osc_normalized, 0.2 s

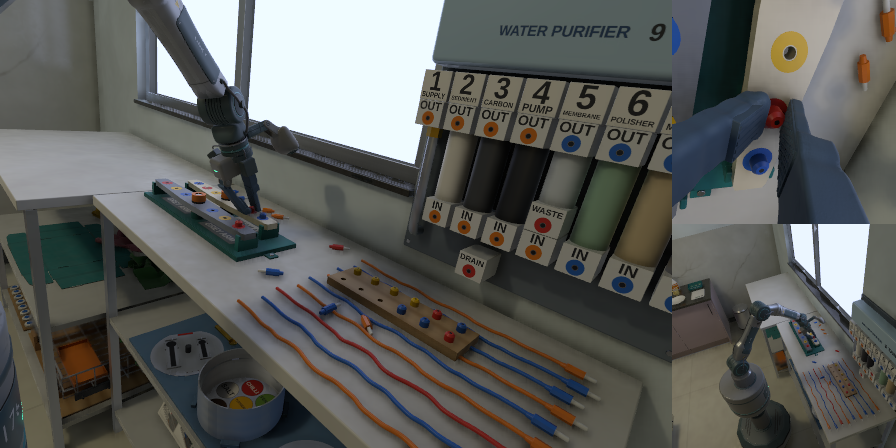R 581 364 904, 37 10 -92, 88 27 38, 13. Base. Camera 292 -493 1197, 50 80 -33, 87 -48 15

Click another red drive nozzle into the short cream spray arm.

[-0.002, -0.001, 0.002, 0.000, 0.000, 0.000, 0.39, 0.000, 0.000, 0.000]
